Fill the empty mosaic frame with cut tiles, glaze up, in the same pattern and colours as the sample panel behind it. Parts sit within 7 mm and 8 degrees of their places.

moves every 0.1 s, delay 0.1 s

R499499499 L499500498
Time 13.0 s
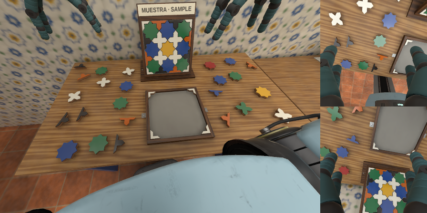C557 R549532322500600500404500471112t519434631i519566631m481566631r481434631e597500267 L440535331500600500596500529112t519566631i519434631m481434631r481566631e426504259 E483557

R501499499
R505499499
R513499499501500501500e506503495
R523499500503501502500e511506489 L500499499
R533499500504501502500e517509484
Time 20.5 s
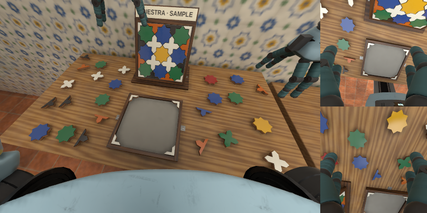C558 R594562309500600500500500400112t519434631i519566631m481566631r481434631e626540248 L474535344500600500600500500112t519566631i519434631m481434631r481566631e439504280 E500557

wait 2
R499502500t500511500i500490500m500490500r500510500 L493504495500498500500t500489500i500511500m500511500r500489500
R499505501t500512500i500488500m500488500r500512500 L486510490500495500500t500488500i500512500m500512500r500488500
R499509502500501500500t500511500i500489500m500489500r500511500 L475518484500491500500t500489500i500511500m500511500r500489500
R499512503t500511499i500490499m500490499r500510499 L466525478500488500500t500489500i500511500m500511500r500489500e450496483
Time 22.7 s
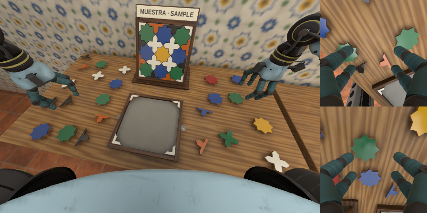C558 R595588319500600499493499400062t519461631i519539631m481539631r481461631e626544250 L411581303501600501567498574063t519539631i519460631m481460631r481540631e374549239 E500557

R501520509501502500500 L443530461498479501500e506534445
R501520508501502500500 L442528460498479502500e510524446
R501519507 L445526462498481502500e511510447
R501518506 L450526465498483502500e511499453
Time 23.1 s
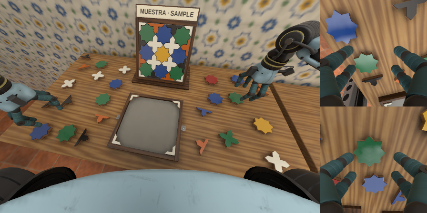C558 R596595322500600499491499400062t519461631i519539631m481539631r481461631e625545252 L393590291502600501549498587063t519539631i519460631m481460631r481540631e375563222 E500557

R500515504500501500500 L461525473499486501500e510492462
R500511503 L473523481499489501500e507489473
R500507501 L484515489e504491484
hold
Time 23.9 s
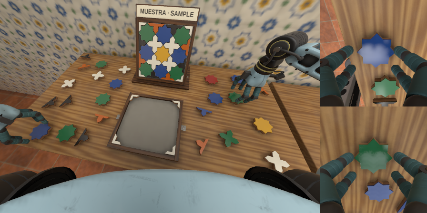C558 R596601325500600499489499401062t519461631i519539631m481539631r481461631e625546254 L378601281500600500531500595063t519540631i519460631m481460631r481540631e379561206 E500557

hold
hold
R501500500 L500499498
hold
hold
R501499499
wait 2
L500507501
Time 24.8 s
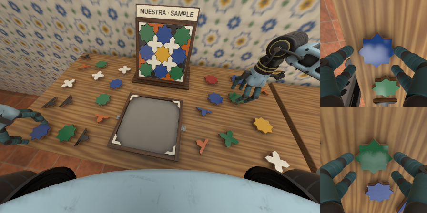C558 R596601325500600499489499401062t519461631i519539631m481539631r481461631e625546254 L378601281500600500531500595063t519540631i519460631m481460631r481540631e379561206 E500557

L500514503
L500518504
L500517503500501500500
L500513501
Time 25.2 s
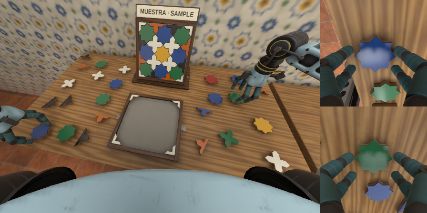C558 R596601325500600499489499401062t519461631i519539631m481539631r481461631e625546254 L378605282500600500531500595063t519540631i519460631m481460631r481540631e379561206 E500557

R500500499 L500509500
hold
hold
hold
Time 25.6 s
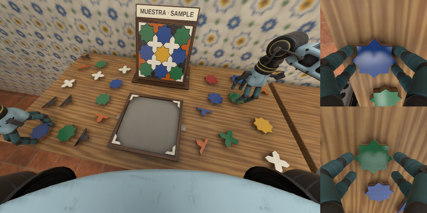C558 R596601325500600499489499401062t519461631i519539631m481539631r481461631e625546254 L378608282500600500532500595063t519540631i519460631m481460631r481540631e379561207 E500557

L500500499t500495500i500506500m500506500r500494500
Li500510500m500510500r500490500
Lt500495500i500505500m500505500r500495500
Lt500495500i500505500m500505500r500495500
Lt500499500i500503500m500503500r500498500
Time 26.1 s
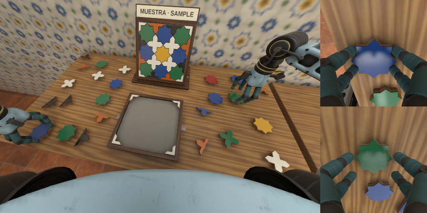C558 R596601325500600499489499401062t519461631i519539631m481539631r481461631e625546254 L378608282500600500532500595052t519535631i519466631m481466631r481535631e379561206 E500557

Lt500496500i500508499m500508499r500492499
Lt500493499i500514498m500514498r500487498
Lt500491499i500515497m500515497r500485497
L500498499
L500492499
L502483499
L509473501500499500500
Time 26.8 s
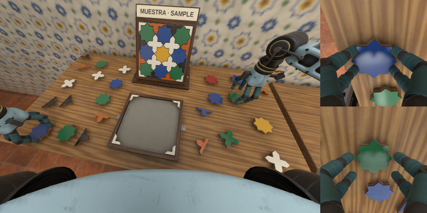C558 R596601325500600499489499401062t519461631i519539631m481539631r481461631e625546254 L378607282500600500532500595050t519534631i519468631m481468631r481534631e379560206 E500557

L520467503500498500500
L537470506500498500500
L552478509500498500500
L562487511500497500500
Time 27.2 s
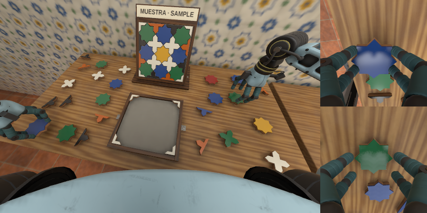C558 R596601325500600499489499401062t519461631i519539631m481539631r481461631e625546254 L385597284500600500530500595050t519534631i519468631m481468631r481534631e378559209 E500557

L566494512
L568498513500497499500
L569499513500497499500
L569500513500497499500
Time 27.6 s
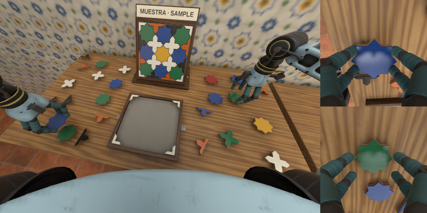C558 R596601325500600499489499401062t519461631i519539631m481539631r481461631e625546254 L405595288499600500527500596050t519534631i519468631m481468631r481534631e375556218 E500557

L569500512500497499500
L570500512500497499500
L570500510500497499500
L570500507500497499500e514482569
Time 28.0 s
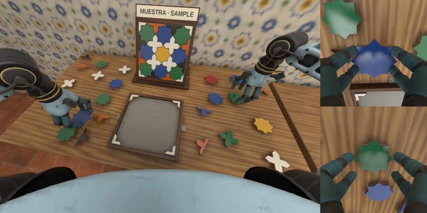C558 R596601325500600499489499401062t519461631i519539631m481539631r481461631e625546254 L427595292499600500524501597050t519534631i519468631m481468631r481534631e374551236 E500557

L570500504500497498500e522482569
L571500502500497498500e529481569
L570500502500497499500e537482569
L566502504501497499500e541484563
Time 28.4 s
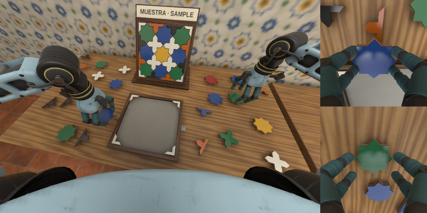C558 R596601325500600499489499401062t519461631i519539631m481539631r481461631e625546254 L449596294499600500521500598050t519534631i519468631m481468631r481534631e380546259 E500557

L560504504
L548508504500498499500
L535511502
L520509501
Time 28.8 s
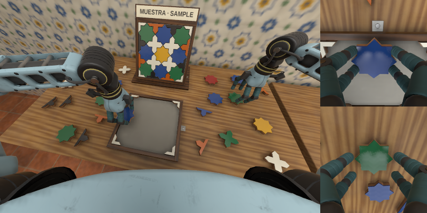C558 R596601324500600499489499401062t519461631i519539631m481539631r481461631e624546254 L467597295499600500519500598050t519534631i519468631m481468631r481534631e392541277 E500557

L510505500
hold
hold
hold
R500506499500501500500 L498506500
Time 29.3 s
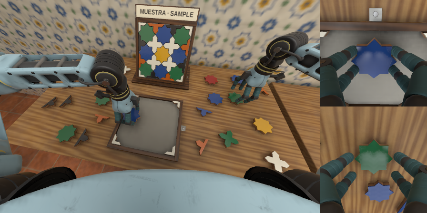C558 R596601324500600499489499401062t519461631i519539631m481539631r481461631e625546254 L471599296499600500518500598050t519534631i519468631m481468631r481534631e397542282 E500557

R501513498 L497512501
R501517498501501500500 L497515501
R501516498501501500500 L497514501
R500512498 L498510500
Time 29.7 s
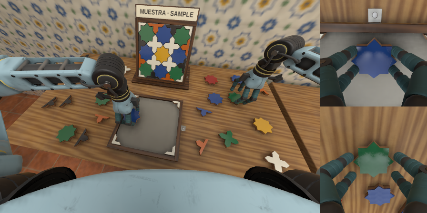C558 R596604324500600499488499401062t519461631i519539631m481539631r481461631e625546253 L471602296500600500518500598050t519534631i519468631m481468631r481534631e396543282 E500557

R500508499 L498507500
L499504499
hold
hold
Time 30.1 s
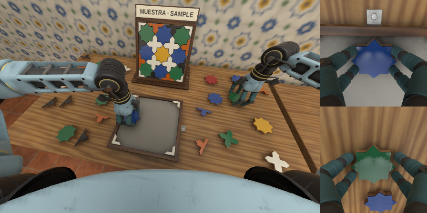C558 R596608324500600500488500401062t519461631i519539631m481539631r481461631e625547253 L470605297500600500518500598050t519534631i519468631m481468631r481534631e396545282 E500557

Rt500505500i500495500m500495500r500505500 Lt500494499i500510498m500510498r500489498
Lt500498500i500503500m500503500r500496500
Rt500505500i500495500m500495500r500505500 Lt500501500i500499500m500499500r500501500
Rt500505500i500495500m500495500r500505500 Lt500503500i500497500m500497500r500503500
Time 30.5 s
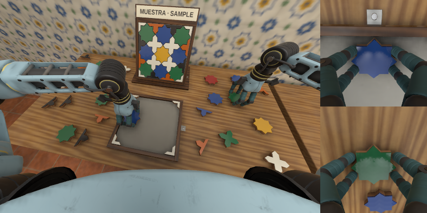C558 R596608324500600500488500401056t519464631i519537631m481537631r481464631e625547253 L471605297500600500518500598051t519534631i519467631m481467631r481534631e396545282 E500557

Rt500505500i500495500m500495500r500505500 Lt500504500i500497500m500497500r500504500
Rt500502500i500497500m500497500r500503500
Rt500504499i500491499m500492499r500508499 Lt500501500i500497500m500497500
Rt500508499i500486498m500486498r500513498
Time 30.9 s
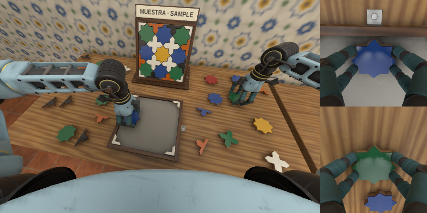C558 R596608324500600500488500401051t519467631i519534631m481534631r481467631e625547253 L471605297500600500518500598058t519538631i519464631m481463631r481538631e396545282 E500557

R499498499t500509499i500485498m500486498r500514498 L499498499
R499491499i500486498 L499492499
R498483499 L499485500t500501500i500498500m500498500r500501500
R490473497501500499500 L495479506501503500500
R479467495502501499500 L491476515501507499500
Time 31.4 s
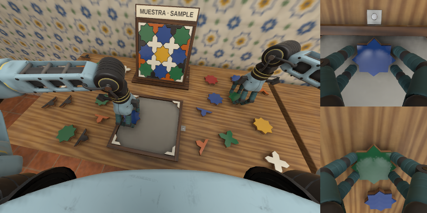C558 R596606324500600500488500401050t519467631i519533631m481533631r481467631e625547253 L470603297500600500518500598060t519538631i519462631m481462631r481538631e396544281 E500557

R463470492502501499500 L484480526500511499500t500501500r500501500
R448478489503501500500e494488512 L479486534500513500500
R438487487503501500500 L475492540500514500500
R433494486503501500500 L474496542500515500500
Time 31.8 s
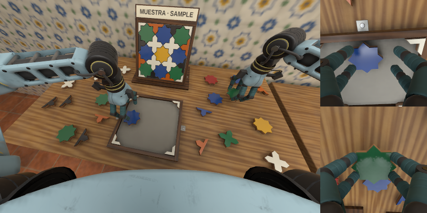C558 R587597323501600502487502401050t519467631i519533631m481533631r481467631e624545255 L467597304500600500527500596062t519539631i519461631m481461631r481539631e394543279 E500557

R432498485503501500500 L473498543501515500500
R431499484503501500500 L473499543501515500500
R431500484503501500500e477484534 L473500543501515501500e502500502
R431500485503501500500e472483536 L474500543501515501500e503499505
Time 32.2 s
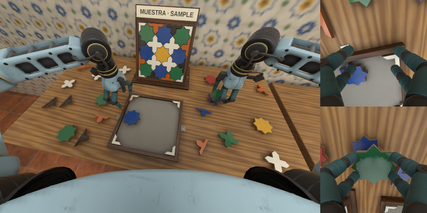C558 R566596319502600506486506401050t519467631i519533631m481533631r481467631e620541262 L459596318501600499543500590062t519539631i519461631m481461631r481539631e393544278 E500557

R431500485503502501500e467482538 L474500544501515501500
R431500485503502501500 L474500544501514500500
R431500485504501501500 L474501544501515500500
R432500485504501500500 L474503543501515500500
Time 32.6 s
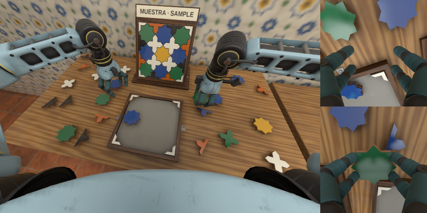C558 R544595314503599510484510402050t519467631i519533631m481533631r481467631e611535274 L451595332500600499557501582062t519539631i519461631m481461631r481539631e395544280 E500557

R435501485 L476507539501514500500
R441502486503501501500 L480511534501513500500
R452504488502501501500 L485515525502510501500
R464505491502501501500 L491516516502508501500
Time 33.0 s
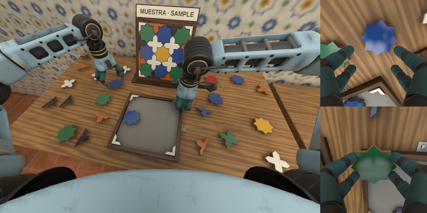C558 R523596310504599514483514402050t519467631i519533631m481533631r481467631e595531286 L443597345501600499569500572062t519539631i519461631m481461631r481539631e398545283 E500557

R478504494e478496509 L496512508
hold
R496501498
hold
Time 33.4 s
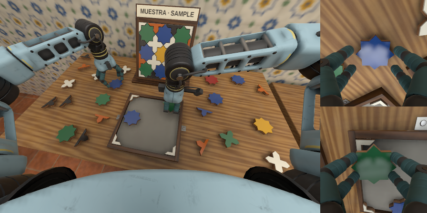C558 R514597308503599515482515403050t519467631i519533631m481533631r481467631e587529290 L441602349500600500574500567062t519539631i519461631m481461631r481539631e400547284 E500557

hold
hold
R502505499 L501506499
R503511499 L502511499
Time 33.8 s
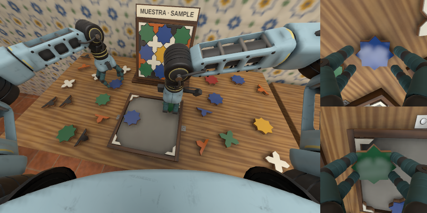C558 R514597308503599515482515403050t519467631i519533631m481533631r481467631e587529290 L441602349500600500574500567062t519539631i519461631m481461631r481539631e399547284 E500557

R503514499 L502515499
R502513499 L502514499
R502510498 L501511499
R501507498 L501507499
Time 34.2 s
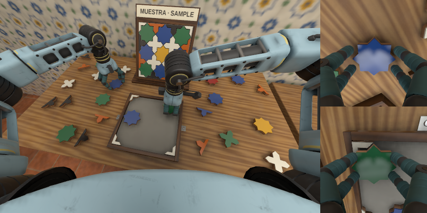C558 R514602308503599515482515403050t519467631i519533631m481533631r481467631e587531290 L441606349500600500574500567062t519539631i519461631m481461631r481539631e400548285 E500557

hold
hold
hold
Rt500506499i500490498m500490498r500510498 Lt500495500i500505500m500505500r500495500
Rt500502500i500497500m500497500r500503500
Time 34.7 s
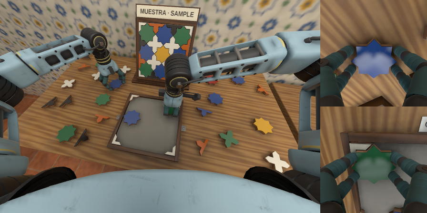C558 R514603308503599515482515403050t519467631i519534631m481533631r481467631e587532291 L441608349500600500574500567062t519539631i519461631m481461631r481539631e400549285 E500557

Rt500499500i500501500m500501500r500499500 Lt500495500
Rt500497500i500503500m500503500r500497500 Lt500495500i500505500m500505500r500495500
Rt500496500i500504500m500504500r500496500 Lt500495500i500505500m500505500r500495500
Rt500496500i500503500m500503500r500496500 Lt500498499i500504499m500504499r500496499
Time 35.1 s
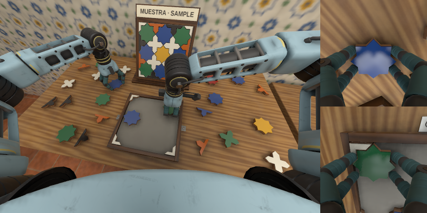C558 R514603308503599515482515403054t519465631i519536631m481536631r481465631e587532291 L441608349500600500574500567052t519534631i519465631m481465631r481534631e400549285 E500557

Lt500495499i500509498m500509498r500492498
Lt500492498i500514497m500514497r500487497
R501498499 L501498499t500491499r500486498
R501492499 L501491499
R502485500t500498500i500502500m500502500r500498500 L502483498500501500500i500513498r500487498
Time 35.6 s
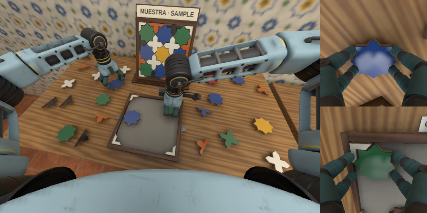C558 R514603308503599515482515403060t519462631i519538631m481538631r481462631e587532291 L441608349500600500574500567050t519533631i519467631m481467631r481533631e400549285 E500557

R511481502499499500500 L507473494500506500500
R522481506498498500500t500499500i500501500 L514468489500511500500
R536485509497498501500 L527470481500517500500
R545490512497497501500 L538477473500521500500
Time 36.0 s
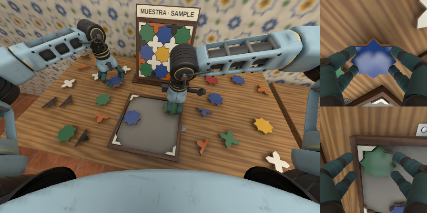C558 R518597309503599514483514402062t519461631i519539631m481539631r481461631e590530289 L444600348500600500579500562050t519533631i519467631m481467631r481533631e400547284 E500557

R551495513496497500500 L546485468500523500500e508490505
R553498513496496500500 L550493465499523500500
R553499514496496500500 L551497464499523500500
R553499514496496500500 L552499463499524500500
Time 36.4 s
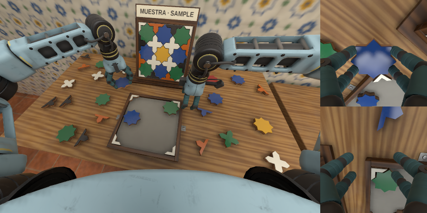C558 R534595314501600510487510401062t519461631i519539631m481539631r481460631e603533281 L458595338500600501592500540050t519533631i519467631m481467631r481533631e401544285 E500557

R553499514496497500500 L552499463500524500500
R553500514497497500500e524509475 L552500463500524500500
R553501513497497500500e521508476 L551500463500524500500
R552502514497496499500 L551500463499523499500
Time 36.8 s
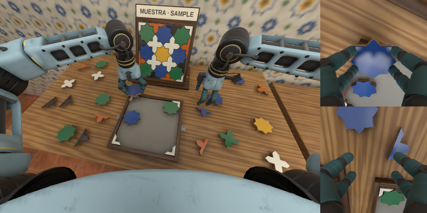C558 R551595318500600505490505401062t519461631i519539631m481539631r481460631e613537273 L474595327499600501599501515050t519533631i519467631m481467631r481533631e406543289 E500557

R548506513497496499500 L548502465499522499500
R542511511497497499500 L543504468499520499500
R531515508497498499500 L534508475500517499500
R520516505 L524510482500513499500
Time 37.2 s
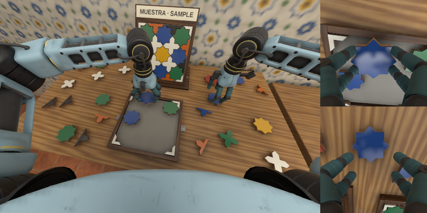C558 R566598322500600501494501400062t519461631i519539631m481539631r481460631e618540266 L489597316500600500600500491050t519533631i519467631m481467631r481533631e415542293 E500557

R510512502499499500500 L513508489
L506504494500504500500
hold
hold
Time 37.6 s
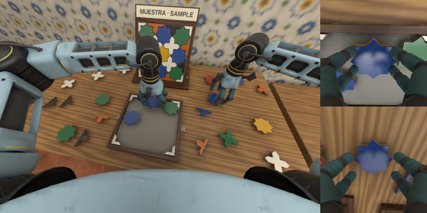C558 R570602323499600500496500400062t519461631i519539631m481539631r481460631e619542265 L494599313500600500598500482050t519533631i519467631m481467631r481533631e419543295 E500557

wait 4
R498499499 L498500499
hold
hold
hold
R499499499
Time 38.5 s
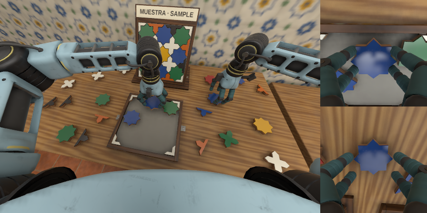C558 R569602323500600500496500400062t519461631i519539631m481539631r481460631e619542265 L494599313500600500598500481050t519533631i519467631m481467631r481533631e419544295 E500557

L499499499
hold
R500502499 L499502499
R501508499 L500508499
R502513499 L500513499
R501515499 L500514499
R501513499 L500512499
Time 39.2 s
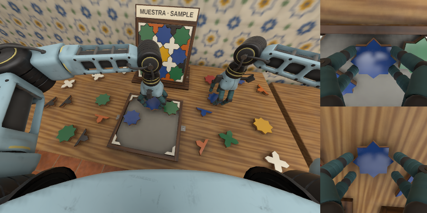C558 R570605323499600500496500400062t519461631i519539631m481539631r481460631e619543265 L494602313500600500598500481050t519533631i519467631m481467631r481533631e419545296 E500557

R500509499 L500509499
hold
R499502499
L499501499
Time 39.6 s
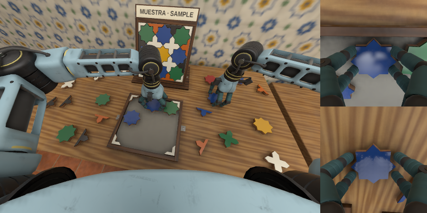C558 R570608323500600500496500400062t519461631i519539631m481539631r481460631e619544265 L494605313500600500598500481050t519533631i519467631m481467631r481533631e420546296 E500557

Rt500505500i500495500m500495500r500505500 Lt500494499i500510499m500510499r500490499
Lt500498500i500503500m500503500r500497500
Rt500505500i500495500m500495500 Lt500501500i500499500m500499500r500501500
Rt500505500i500495500m500495500r500505500 Lt500503500i500497500m500497500r500503500
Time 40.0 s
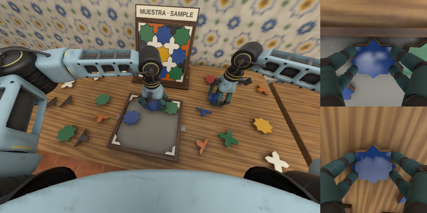C558 R570608323500600500496500400055t519465631i519536631m481536631r481464631e619544265 L494605313500600500598500481051t519533631i519466631m481466631r481534631e420546296 E500557

Rt500505500i500495500m500495500r500505500 Lt500504500i500496500m500496500r500504500
Rt500501500i500498500m500498500r500502500 Li500497500m500497500
Rt500504499i500492499m500493499r500507499
Rt500508499i500487498m500487498r500512498
R499498499t500509498i500485497m500485497r500514497 L499498499
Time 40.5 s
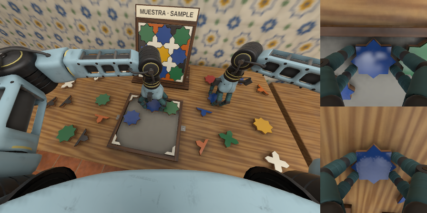C558 R570608323500600500496500400051t519467631i519534631m481534631r481466631e619544265 L494605313500600500598500481059t519537631i519462631m481462631r481537631e420546296 E500557

R499491499 L499492499
R498483499 L497484499500499500500t500502500i500498500m500498500r500502500
R492473495500501499500 L489477501500495500500
R483467490500502499500 L477475503500491500500i500499500
